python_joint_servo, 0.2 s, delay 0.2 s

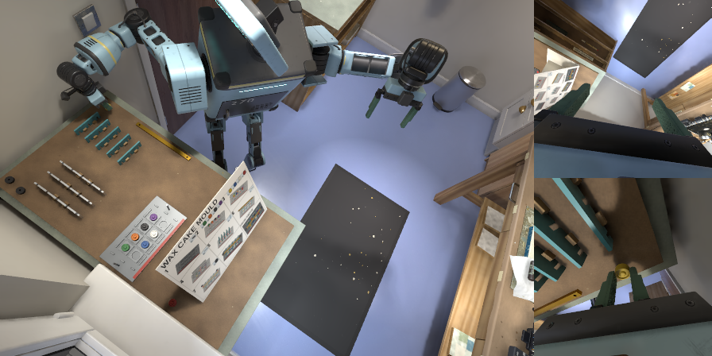R joints -60 10 77 115 81 -98 -164, -128 -552 894, -9 24 -97, -93 -36 0, 24. L joints 126 62 -54 109 -72 115 -156, 402 325 1279, 29 -17 -94, 51 86 0, 110. Torso joints 456. Base. Camera 746 -341 1974, -32 28 -90, 32 93 18
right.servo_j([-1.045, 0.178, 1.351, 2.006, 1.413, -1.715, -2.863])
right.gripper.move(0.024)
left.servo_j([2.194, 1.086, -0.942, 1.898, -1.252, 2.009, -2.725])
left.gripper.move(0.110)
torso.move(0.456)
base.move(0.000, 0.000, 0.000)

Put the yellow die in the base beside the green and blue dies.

right.servo_j([-1.014, 0.251, 1.408, 2.136, 1.451, -1.757, -2.392])
right.gripper.move(0.014)
